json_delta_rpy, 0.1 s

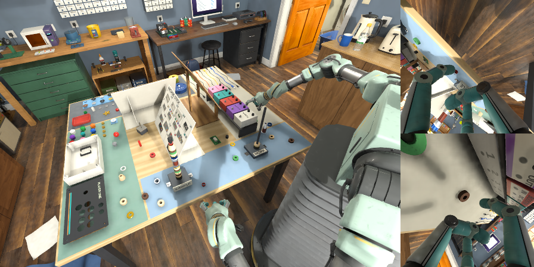R 653 -429 64, 64 -11 -76, 75 -13 65, 50, tips 0 29 102, 31 17 147, -31 18 147. L 409 325 66, 46 -46 -76, -54 53 -65, 50, tips 0 -29 103, 31 -17 147, -31 -18 146. Base. Camera 198 604 857, 49 -52 -70, -76 -64 -5

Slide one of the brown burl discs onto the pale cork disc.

{"right": {"position": {"x": 3.2, "y": 0.1, "z": -1.9}}}
